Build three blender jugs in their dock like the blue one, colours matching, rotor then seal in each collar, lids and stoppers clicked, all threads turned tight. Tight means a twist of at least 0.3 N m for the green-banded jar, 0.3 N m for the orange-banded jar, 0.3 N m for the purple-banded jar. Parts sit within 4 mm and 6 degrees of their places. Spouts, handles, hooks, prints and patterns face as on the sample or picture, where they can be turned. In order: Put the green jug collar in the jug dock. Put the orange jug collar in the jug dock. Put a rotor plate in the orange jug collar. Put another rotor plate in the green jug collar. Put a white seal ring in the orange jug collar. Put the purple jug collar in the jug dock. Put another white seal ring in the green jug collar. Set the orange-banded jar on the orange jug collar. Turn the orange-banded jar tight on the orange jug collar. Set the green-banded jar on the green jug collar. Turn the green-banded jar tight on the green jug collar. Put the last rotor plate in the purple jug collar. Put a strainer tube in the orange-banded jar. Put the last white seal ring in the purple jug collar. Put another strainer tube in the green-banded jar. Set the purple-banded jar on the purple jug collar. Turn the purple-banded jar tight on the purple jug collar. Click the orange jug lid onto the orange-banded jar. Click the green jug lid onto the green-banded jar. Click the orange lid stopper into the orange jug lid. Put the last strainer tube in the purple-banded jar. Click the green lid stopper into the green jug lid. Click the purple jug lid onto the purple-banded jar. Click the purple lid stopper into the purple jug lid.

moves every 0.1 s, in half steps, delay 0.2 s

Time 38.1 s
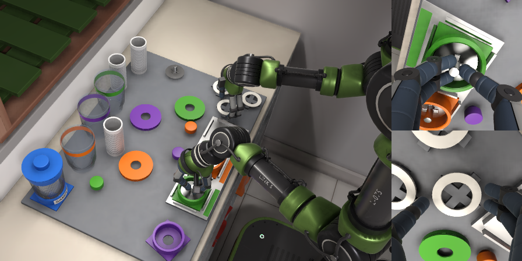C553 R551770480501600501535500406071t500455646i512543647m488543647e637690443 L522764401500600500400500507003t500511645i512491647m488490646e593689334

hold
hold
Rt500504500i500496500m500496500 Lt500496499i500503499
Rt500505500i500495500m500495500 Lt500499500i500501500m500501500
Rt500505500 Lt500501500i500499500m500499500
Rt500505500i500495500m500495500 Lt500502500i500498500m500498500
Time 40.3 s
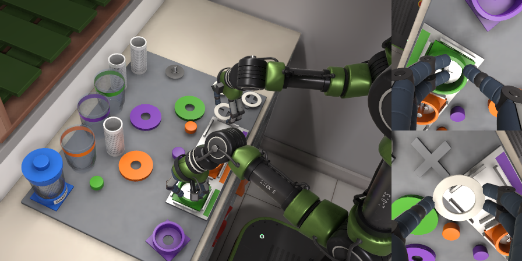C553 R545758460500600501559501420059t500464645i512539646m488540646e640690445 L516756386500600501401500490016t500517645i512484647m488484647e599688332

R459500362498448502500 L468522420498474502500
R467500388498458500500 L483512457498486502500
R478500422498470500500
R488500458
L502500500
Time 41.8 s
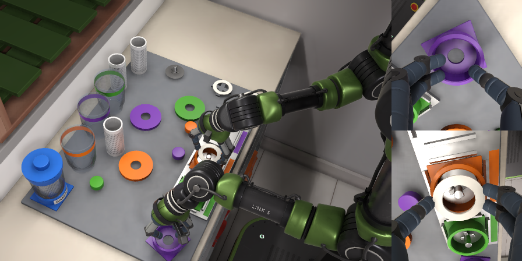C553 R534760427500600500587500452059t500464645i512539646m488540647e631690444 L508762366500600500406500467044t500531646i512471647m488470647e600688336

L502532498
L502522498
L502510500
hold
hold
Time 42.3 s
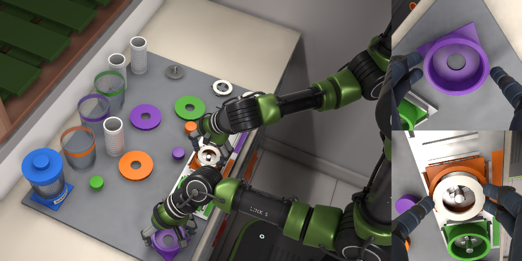C553 R534762427500600500588500452059t500464645i512539646m488540646e630690444 L508768366500600500406500466088t500553646i512448647m488448647e599689337

hold
Rt500503500i500497500m500497500 Lt500495500i500504500m500504500
Rt500499500i500499500m500499500
Rt500498500i500502500m500502500 Lm500504500
Rt500498500i500503500m500503500 Lt500495500i500504500m500504500
Rt500497500i500505500m500505500 Lt500495500i500504500m500505500
Rt500493500i500506500m500506500 Li500504500
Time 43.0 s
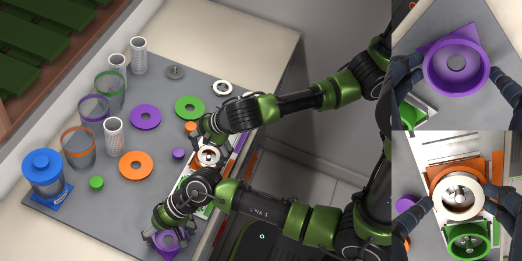C553 R534762427500600500588500452062t500461646i512540646m488541646e630690444 L508768366500600500406500466080t500548646i512452647m488452647e599689337

Ri500506500m500507500 Lt500499500i500500499m500500499
Ri500506500m500504500 Lt500493500i500505500m500505500
Ri500501500m500499500 Lt500486499i500510500m500510500
Ri500498500m500497500 Lt500482498i500514500m500514500
R505488509500502500500 L502488502500502498500
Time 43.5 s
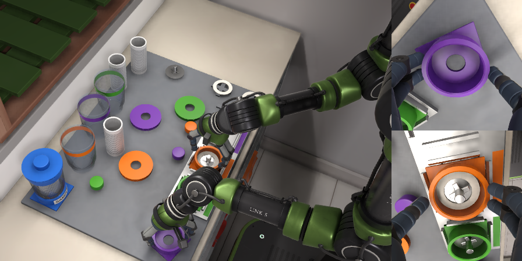C553 R534762427500600500587500452075t500455646i512547646m488547646e630690444 L508768366500600500406500466076t500546646i512453647m488453647e599689337

R508472526500506500500 L505468507t500482498i500515499m500515499
R513464559500516500500 L512440526500512500500i500516499
R519468596500526500500 L527414557500524502500
R526484628500534500500 L542414594500540500500
R530500644502538500500 L555438624500552500500
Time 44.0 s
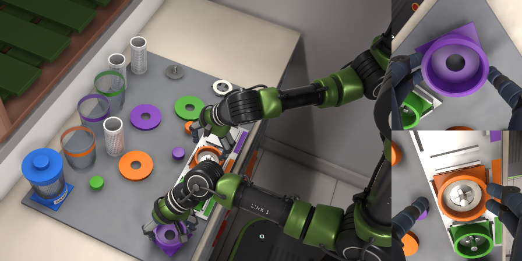C553 R535757436500600499583500445073t500455646i512545646m488545646e634690445 L509759371500600500404500473074t500545645i512453647m488454647e601688335

R531514651502540498500 L563468642500560498500
R528522654502542498500 L567488650502564498500
R528528654502542500500 L567496652502564498500
R528532654502542500500 L567500650502564498500
R529530652502540500500 L567500650502564498500
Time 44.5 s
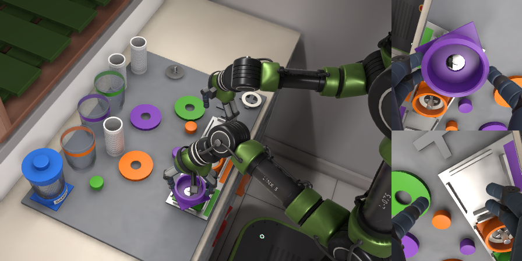C553 R542761472500600499560499420073t500455646i512545646m488545646e637690443 L524751404500600499402500521074t500545645i512453647m488454647e595689332

R529526648502538500500 L569498653502564498500
R526520628502534500500 L569498653502564498500
R519512596502526500500 L569498653502566500500
R513506559502516498500 L565506642502562500500
R508502528 L557516626502554498500
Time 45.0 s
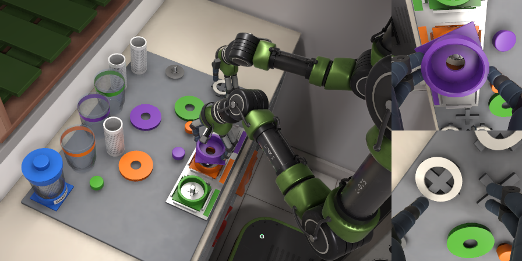C553 R547766499500600499539499408073t500455646i512545646m488544646e629690445 L537751434500600499421501561074t500545645i512453647m488454647e585690344

L542532594502540498500
R500498500502500500500 L525544557502524498500
L512542524
hold
L500508500
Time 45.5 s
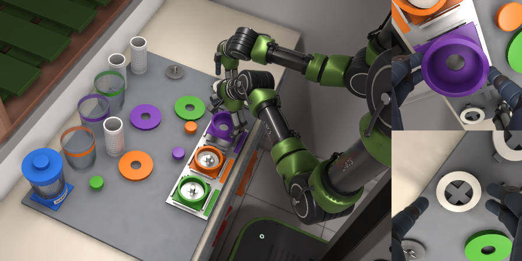C553 R548766503500600500536500407073t500455646i512545646m488544646e628690445 L546758453500600499441501581074t500545645i512453647m488454647e581689357

hold
hold
hold
R503504496 L500506500
R503512494502502500500 L500516500
R501522494 L500526500
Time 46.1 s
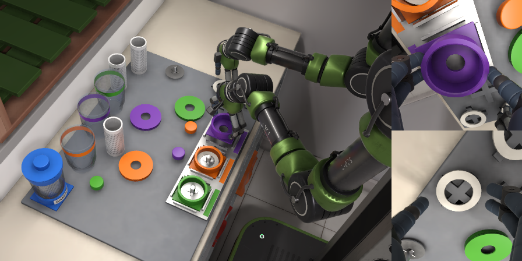C553 R548766503500600500536500407073t500455646i512545646m488544646e628690445 L546759454500600500441500581074t500545645i512453647m488454647e581689358

R501526496 L500532498
R500524498 L500528498
R502516498 L500520498
R502508498
L502502498
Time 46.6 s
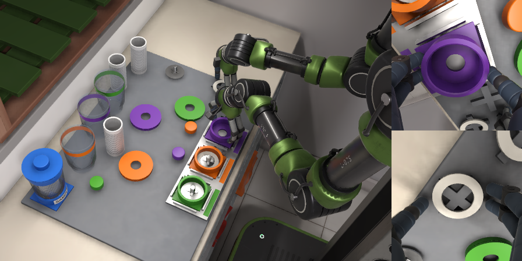C553 R548771502500600500535500407073t500455646i512545646m488544646e627690446 L546766454501600500441500581074t500545645i512453647m488454647e580689359

L502500498
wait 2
Rm500499501
Ri500499501
hold
L501500496
Rm500499500
hold
Ri500500499
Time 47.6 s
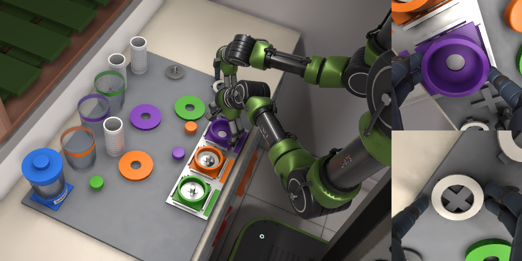C553 R548771502500600500535500406072t500455646i512544647m488544647e627690446 L546766454500600500441500581074t500545645i512453647m488454647e580689359

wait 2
Rt500505500i500495500m500495500 Lt500491500i500508500m500508500
Lt500501500i500500501m500500501
Rt500505500i500495500 Lt500502500i500498500m500498500
Rt500505500i500495500 Lt500502500i500497500m500497500
Rt500505500i500495500m500495500 Lt500503500i500496500m500496500
Rt500505500i500495500m500499500 Lt500509500i500493500m500493500
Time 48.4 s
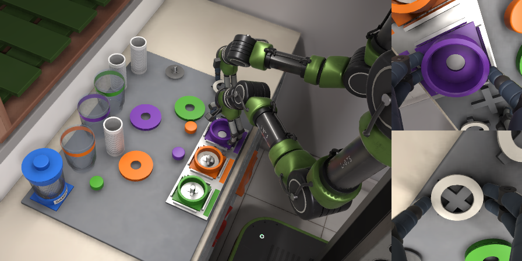C553 R548771502500600500535500406064t500460646i512539646m488544647e627690446 L546766453501600500441500581079t500547645i512451647m488452647e580689359

Rt500502500i500498500m500497500 Lt500511500i500493500m500493500
Rt500505499i500495500m500494500 Lt500508500
Rt500506499
Rt500507499i500493500m500493500
Ri500492499 L500496500
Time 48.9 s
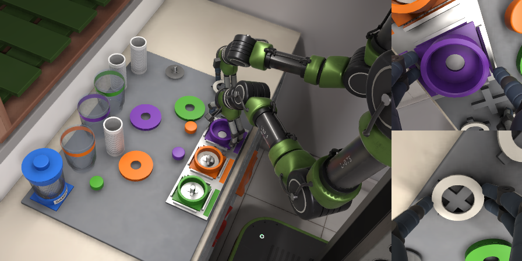C553 R548771502500600500535500406061t500463645i512538646m488542647e627690446 L546766453501600500441500581096t500557646i512444647m488444647e580689359

L500488500
R500490488500496500500t500506499i500491499 L492470497500496502500
R494470471500492500500 L475450490500492502500
R487444439500484500500 L445430479500482500500
R477424403502474502500 L406414467500472500500
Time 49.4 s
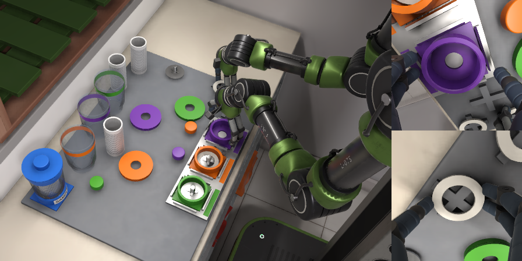C553 R548770501500600500537500407059t500463645i512538647m488540647e628690445 L544762453500600500439500579097t500557646i512444647m488444647e580689358

R470430372502466500500 L375404458500464500500
R466454355500462500500 L358402453500458500500
R465480349498460500500 L352412452500456500500
R463494346498458500500 L348430452500456502500
R463498346498458500500 L348452452498456502500
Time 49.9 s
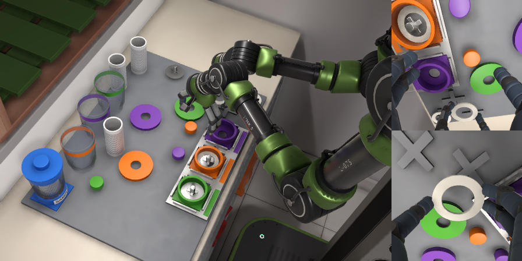C553 R541758474500600501559501419059t500463645i512538647m488540647e635690443 L518742445501600501420500560097t500557646i512444647m488444647e575688360

R463500346498458500500 L348472452498456502500
R464500344498458502500 L348486452498454502500
R464500344498458502500 L348494452500454502500
R464500344498458500500 L350496452500456502500
R464502344498458500500 L350498452500456502500
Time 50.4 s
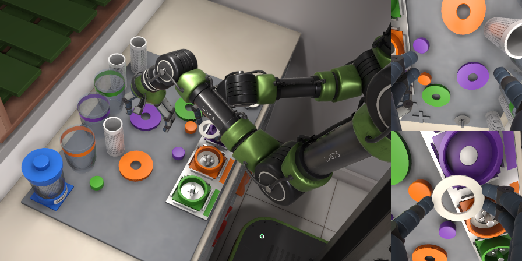C553 R533758441500600501581501442059t500463645i512538647m488540647e632690445 L484736435500600500405500530097t500557645i512444647m488444647e561684368

R463502346498458500500 L352498452500456502500
R465502351498460500500 L355498455500458502500
R470500372498464500500 L377498460500464502500
R477500403498474500500 L410500470500472502500
R487500441498484500500 L448500482500482502500
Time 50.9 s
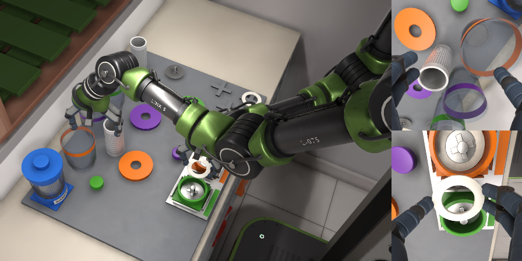C553 R525758408500600501595500469059t500463645i512538647m488540647e619689439 L451736425501600500400501498097t500557645i512444647m488444647e539672376

L479500493
R501498492
R502498498498500502500
hold
hold
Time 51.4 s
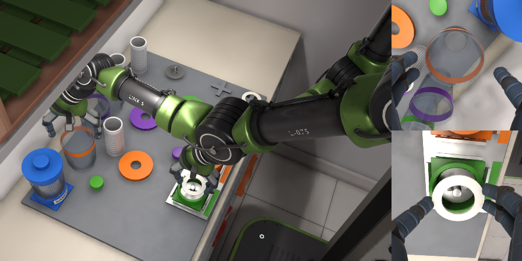C553 R523758400500600501597500476059t500463645i512538647m488540647e615689436 L444736422500600500401500490097t500557645i512444647m488444647e533667377

L502498500
hold
L502496502
hold
hold
hold
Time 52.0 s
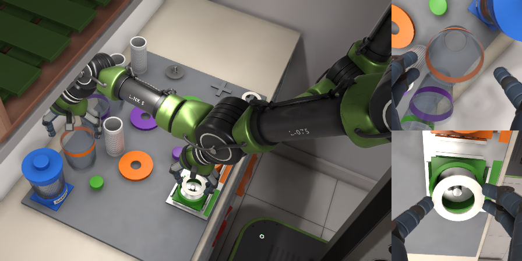C553 R523758400500600500597500476059t500463645i512538647m488540647e615689436 L444736423500600500401500490097t500557645i512444647m488444647e533667378

R499502504 L506502499
R499508506 L507510497
R499514506 L507526497
R502518502 L504540499
R502514500 L504540499
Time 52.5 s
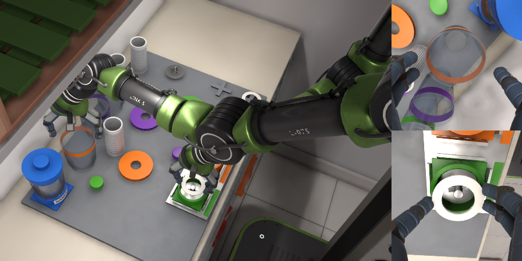C553 R522760401500600500597500476059t500463645i512538647m488540647e615689436 L444738423500600500401500490097t500557645i512444647m488444647e533667378

R502510500 L502530500
L502518500500500500500
L504510499
hold
L502500498
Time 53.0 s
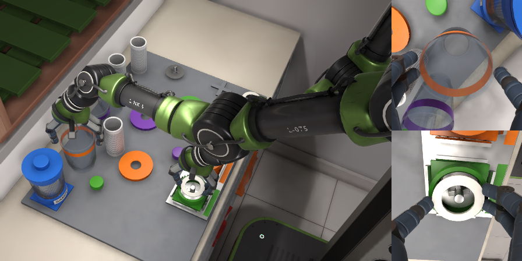C553 R522762401500600500597500476059t500463645i512538647m488540647e615688436 L444745423500600500401500490097t500557645i512444647m488444647e531665379

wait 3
Rt500505500i500493499m500498500 Lt500496500i500503500m500503500
Rt500502500i500498500m500499500 Lt500495500i500504500m500504500
Rt500499500i500501500m500501500 Lt500495500
Rt500498500i500502500m500502500 Lt500495500i500504500m500504500
Rt500497500i500504500m500504500 Lt500495500i500504500m500504500
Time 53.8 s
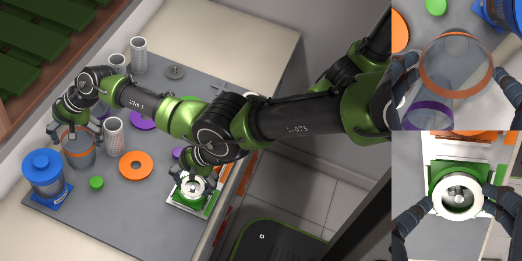C553 R522762401500600500597500476061t500461645i512539646m488540647e615688436 L444745423500600500401500490089t500553645i512447647m488447647e531665379

Rt500496500i500505500m500505500 Lt500495500i500504500m500504500
Rt500494500i500506500m500507500 Lt500499500i500504500m500504500
R502500498t500496500i500506500m500507500 Lt500496500i500502500m500502500
Ri500502500m500501500 Lt500487500i500509500m500509500
Rt500499500m500498500 Lt500478498i500515500m500515500
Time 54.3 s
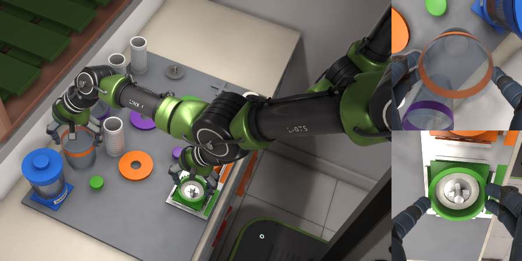C553 R523762401500600500597500476072t500456645i512544646m488546647e615689436 L444745423500600500401500490084t500550645i512450647m488450647e531665379

Ri500499500 L502496500t500476497i500518499m500518499
R502494500 L502486500t500476497i500520499m500520499
R502490502i500499500 L502472500i500521499m500521499
R503480519500502500500 L504444501
R506472539500506500500 L504418499
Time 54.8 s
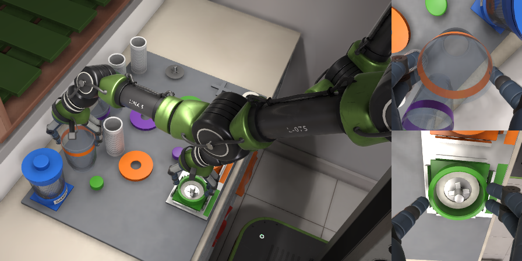C553 R522761401500600500597500476072t500455645i512545646m488544647e615689436 L444744423500600500401500490080t500547645i512450647m488450647e532666378

R508460578500512500500 L504390501
R511450611500518500500 L506372501
R513438638500522500500 L522364501
R513430648500522500500 L544370503
R512424652502522500500 L580390505
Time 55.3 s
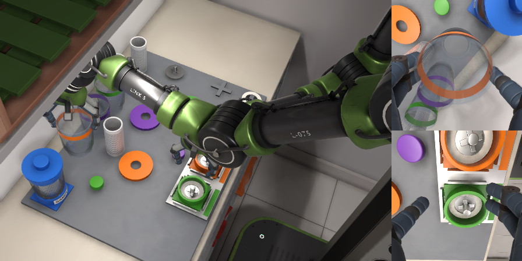C553 R524752419500600500594500467072t500455645i512544646m488544647e622690442 L445720423500600500401500490080t500547645i512450647m488450647e535669377

R512422652502524500500 L616414506
R512420652502524500500 L643448506
R514424652502524498500 L655478506
R512430652502524498500 L659512507
R511438651502524498500 L659538507
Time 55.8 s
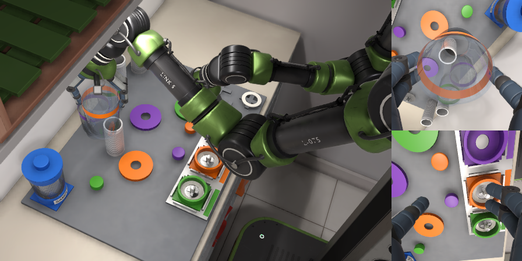C553 R526736453500600499587500450072t500455645i512544646m488544647e628690444 L469703424499600500401499490080t500547645i512450647m488450647e549678373

R511448650502524500500 L659562509
R510458639502522500500 L657576509
R509472611502516500500 L657586507
R506480576502512500500 L657586505
R504490539 L653580504
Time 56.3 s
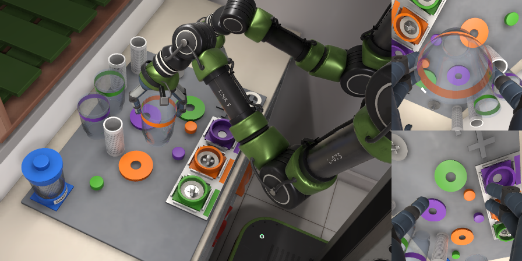C553 R529725484500600499577500437072t500455645i512544646m488544647e622690447 L504716426499600500401499490080t500547645i512450647m488450647e571687362

L643566504
L613548504
L579530502
L540516500
L518506499
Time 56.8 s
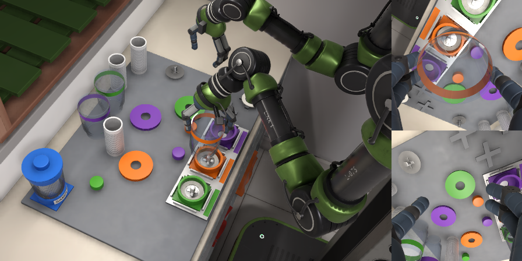C553 R529724490500600500575500434072t500455645i512544646m488544647e621690448 L532730427499600500401499490080t500547645i512450647m488450647e582690350

hold
hold
R502498498
hold
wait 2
L500498498
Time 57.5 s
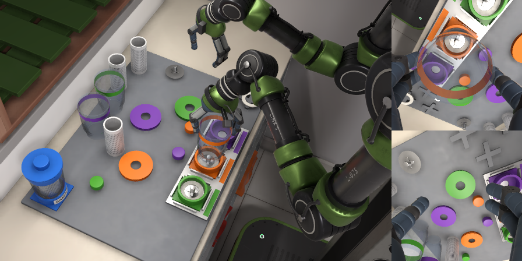C553 R529724490500600500575500434072t500455645i512544646m488544647e621690448 L534731427500600500401500490080t500547645i512450647m488450647e583690349

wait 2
L500504498
L498512498
L498526498
L500534498
L502534498
L502524498
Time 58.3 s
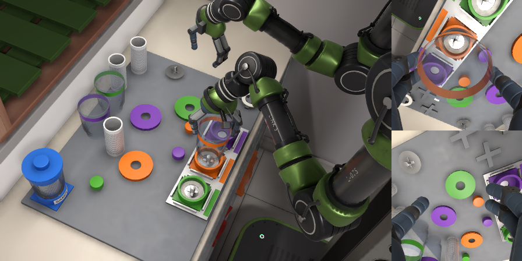C553 R529724490500600500575500434072t500455645i512544646m488544647e621690448 L534734427500600500401500490080t500547645i512450647m488450647e583690349

L502514498
L502508498
hold
hold
L503502496500516500500t500474496i500523498m500523498
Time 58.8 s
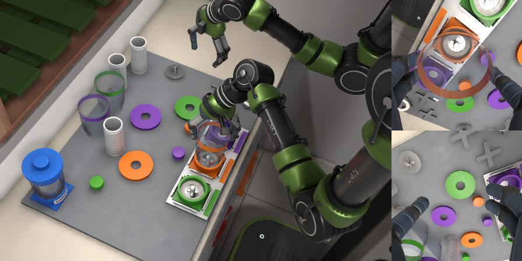C553 R529724490500600500575500434072t500455645i512544646m488544647e621689448 L534738427500600500401500490080t500547645i512450647m488450647e583690348

L503502496500536500500t500472496i500525498m500524498
L503504496500562500500t500471495m500525498
L503504496500580500500
L503504496500592500500
L503502496500594500500
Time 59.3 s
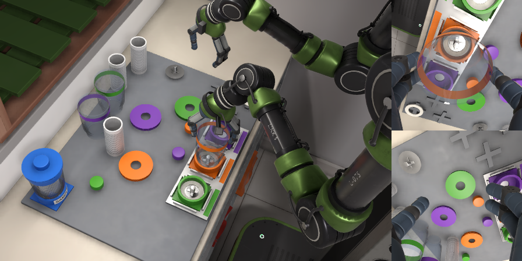C553 R529724490500600500575500434072t500455645i512544646m488544647e621690448 L534738427500600500402500520079t500547645i512450647m488451647e585690344

L503502496502578502500
L501502496502558502500
L501502496502534500500
hold
hold
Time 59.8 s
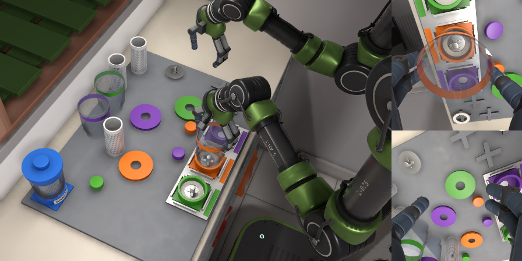C553 R529724490500600500575500434072t500455645i512544646m488544647e621690448 L534738427500600500426500567079t500547645i512450647m488451647e587690339

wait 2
L501502496500500502500t500485499i500513500m500513500
L501502496498498500500t500499500i500500501m500500501
L500500498496494497500t500501500i500499500m500499500
L500500498491486491500t500502500i500497500m500497500
L500500498488464484500t500503500i500497500m500497500
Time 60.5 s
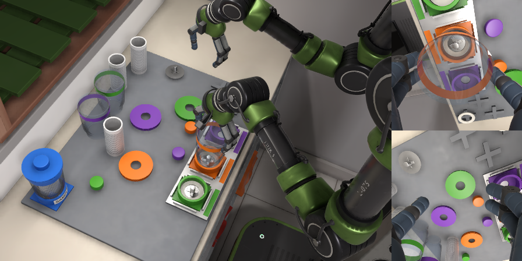C553 R529724490500600500575500434072t500455645i512544646m488544647e621690448 L534738427501600499427501568083t500549645i512449647m488449647e587690340

L500502498486438475500t500510500i500492500m500493500
L498508498486408472500t500519500i500486500m500486500
L498512498489386468500t500519500i500490500m500489500
L497514495493374467500t500509500
L497514495501370466500t500500501
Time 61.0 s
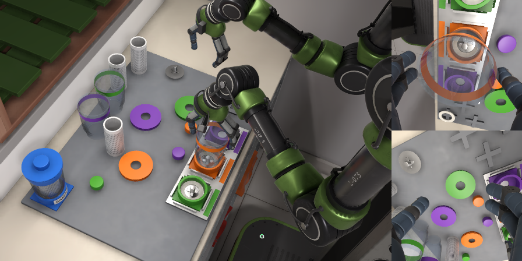C553 R529724490500600500575500434072t500455645i512544646m488544647e621690448 L534740427521598496405522523113t500566645i512437647m488437647e581690350

L497516493507368467500t500496501
L501516492513368470500
L503514492516368478500
L505512493516370486500
L507506493511370494500
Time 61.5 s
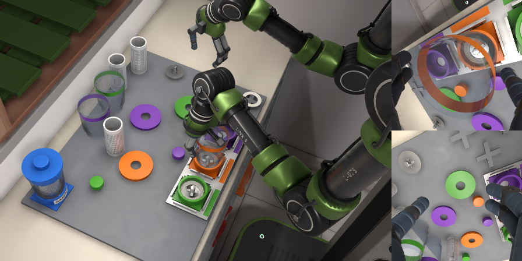C553 R529724490500600500575500434072t500455645i512544646m488544647e621690448 L534743427532589532437545437114t500566646i512436647m488435647e579690351

L509502495505368497500
L508500499500368498500
L506500501500368500500
L506500501500368500500
L506498501500368500500
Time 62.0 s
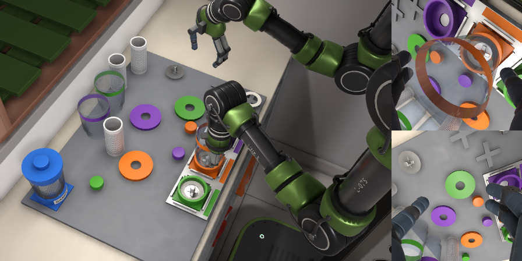C553 R529724490500600500575500434072t500455645i512544646m488544647e621690448 L535744426489587549519550416113t500566646i512436647m488435647e585690343

L506498503500368500500
L506500503500368500500
L503500505500368500500
L503500505500372500500
L504498503500390500500
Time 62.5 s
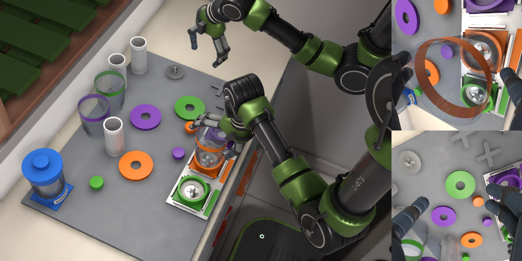C553 R529724490500600500575500434072t500455645i512544646m488544647e621690448 L535744427452586516582550472113t500566646i512436647m488435647e584690345

L504498503500416500500
L502498500500450498500
hold
hold
hold
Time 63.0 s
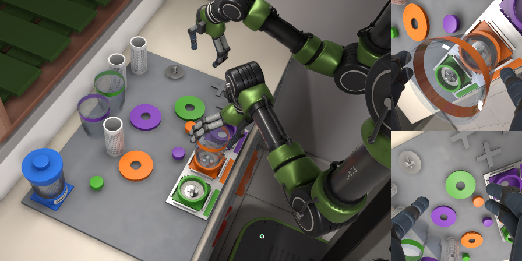C553 R529724490500600500575500434072t500455645i512544646m488544647e621690448 L535744427452587487584550521113t500566646i512436647m488435647e581690351

hold
Lt500496500i500504500m500504500
hold
Lt500496500
Lt500496500i500504500m500504500
Lt500496500
Li500499500m500499500
Lt500496500
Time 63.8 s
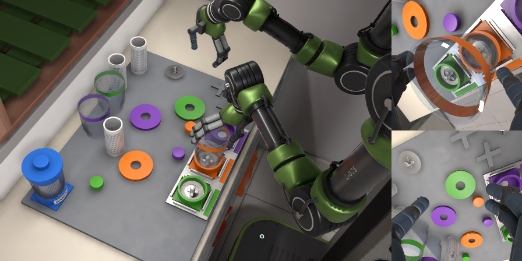C553 R529724490500600500575500434072t500455645i512544646m488544647e621690448 L535744427452587487584550521102t500559646i512440647m488440647e581690351

Lt500496500
Lt500499500
Lt500491501i500508501m500508501
Lt500480500i500517501m500517501
Lt500470498i500524501m500524501
L500500498502512502500m500521501
L501500496502534502500t500468497i500523500m500523500
L501500492500566502500
L500502490500600502500
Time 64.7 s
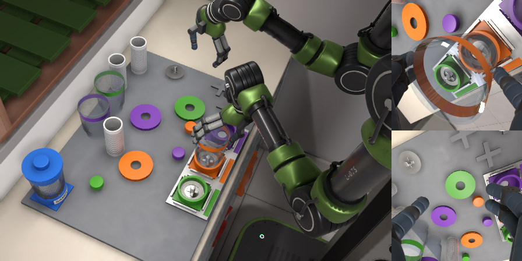C553 R529724490500600500575500434072t500455645i512544646m488544647e621690448 L535744427452587492586549516094t500555645i512444647m488444647e582690350

L498502489500622502500i500520501m500519501
L497502491502634502500
L495502493501636504500
L495502495501636504500
L494502497501636504500
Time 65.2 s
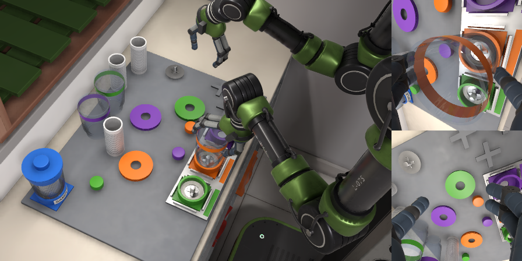C553 R529724490500600500575500434072t500455645i512544646m488544647e621690448 L535744426463587533567549444093t500555645i512445646m488446646e585690343

L492502497502636502500
L492502499502638502500
L492502501504638503500
L493502503504636503500
L493502505504636503500
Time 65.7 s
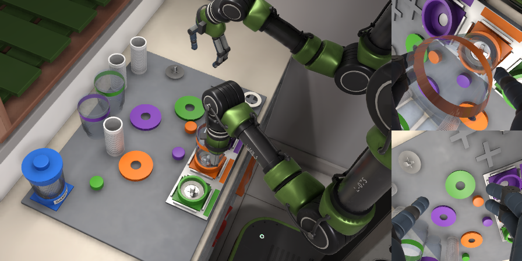C553 R529724490500600500575500434072t500455645i512544646m488544647e621690448 L534745426510587548485549414093t500555645i512445646m488445646e583690345

L495502507504636503500
L497502508504638501500
L499502508502638500500
L501502508502638498500
L501502508502636498500
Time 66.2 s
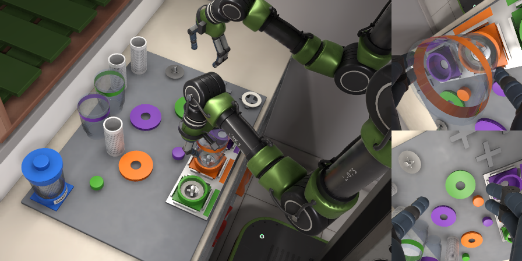C553 R529724490500600500575500434072t500455645i512544646m488544647e621690448 L534745426547587516418549471093t500555645i512445646m488445646e576689355

L503502509502636498500
L505502505500622498500
L506502503500596498500
L504502501500562498500
L502502498501532496500
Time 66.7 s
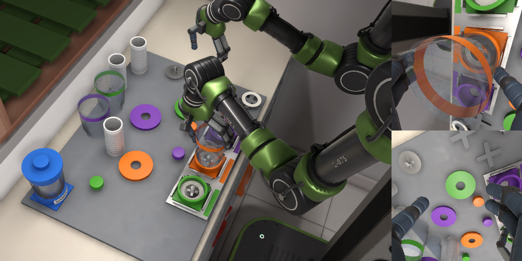C553 R529724490500600500575500434072t500455645i512544646m488544647e621690448 L534745427539587471429549550093t500555645i512445647m488445646e572687363

hold
hold
hold
L503500496498498498500t500476499i500515501m500515501
L503500496498496498500t500492501i500505501m500505501
L503500496498492498500t500501500i500499500m500499500
